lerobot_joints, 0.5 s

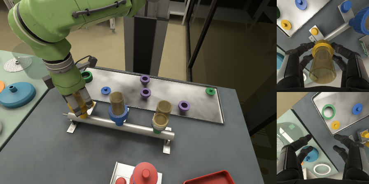R joints 12 -25 69 68 120 148 48, 444 -276 147, 0 0 -100, 50 86 0, 60, tips 19 -37 146, 18 38 146, -18 38 146, -18 -38 146. L joints -31 57 1 35 143 113 45, 607 -114 135, 0 0 -100, 62 79 0, 42, tips 19 29 146, 18 -30 146, -18 -29 146, -18 28 146. Torso joints 836. Base. Camera 846 106 518, -64 -9 -76, -18 98 4
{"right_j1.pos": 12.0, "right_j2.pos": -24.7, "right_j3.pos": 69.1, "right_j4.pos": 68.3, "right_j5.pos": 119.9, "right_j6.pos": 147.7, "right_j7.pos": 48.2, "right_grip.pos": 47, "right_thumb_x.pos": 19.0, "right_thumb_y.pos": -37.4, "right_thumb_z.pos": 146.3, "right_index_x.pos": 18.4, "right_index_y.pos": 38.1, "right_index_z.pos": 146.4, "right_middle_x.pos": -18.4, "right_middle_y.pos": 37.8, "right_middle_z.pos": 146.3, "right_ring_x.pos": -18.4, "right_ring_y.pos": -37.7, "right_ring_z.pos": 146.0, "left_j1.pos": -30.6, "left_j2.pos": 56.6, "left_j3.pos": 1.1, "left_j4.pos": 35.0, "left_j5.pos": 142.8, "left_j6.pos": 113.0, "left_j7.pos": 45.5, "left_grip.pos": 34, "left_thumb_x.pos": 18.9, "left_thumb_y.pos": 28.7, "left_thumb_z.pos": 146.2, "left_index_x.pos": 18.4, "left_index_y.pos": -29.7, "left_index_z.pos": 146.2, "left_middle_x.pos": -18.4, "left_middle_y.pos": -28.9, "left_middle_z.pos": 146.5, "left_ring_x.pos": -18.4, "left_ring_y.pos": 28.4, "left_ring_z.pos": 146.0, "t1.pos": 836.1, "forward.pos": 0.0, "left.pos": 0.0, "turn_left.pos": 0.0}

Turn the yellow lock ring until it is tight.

{"right_j1.pos": 11.9, "right_j2.pos": -24.8, "right_j3.pos": 69.2, "right_j4.pos": 68.5, "right_j5.pos": 119.8, "right_j6.pos": 147.7, "right_j7.pos": 48.3, "right_grip.pos": 47, "right_thumb_x.pos": 19.0, "right_thumb_y.pos": -36.8, "right_thumb_z.pos": 146.3, "right_index_x.pos": 18.4, "right_index_y.pos": 37.8, "right_index_z.pos": 146.3, "right_middle_x.pos": -18.4, "right_middle_y.pos": 38.1, "right_middle_z.pos": 146.3, "right_ring_x.pos": -18.4, "right_ring_y.pos": -37.9, "right_ring_z.pos": 146.0, "left_j1.pos": -30.5, "left_j2.pos": 53.4, "left_j3.pos": 7.4, "left_j4.pos": 31.7, "left_j5.pos": 143.4, "left_j6.pos": 112.3, "left_j7.pos": -19.6, "left_grip.pos": 22, "left_thumb_x.pos": 18.6, "left_thumb_y.pos": 17.0, "left_thumb_z.pos": 143.4, "left_index_x.pos": 18.4, "left_index_y.pos": -12.1, "left_index_z.pos": 141.5, "left_middle_x.pos": -18.4, "left_middle_y.pos": -11.2, "left_middle_z.pos": 141.7, "left_ring_x.pos": -18.4, "left_ring_y.pos": 12.6, "left_ring_z.pos": 141.5, "t1.pos": 836.1, "forward.pos": -0.1, "left.pos": 0.0, "turn_left.pos": 0.0}
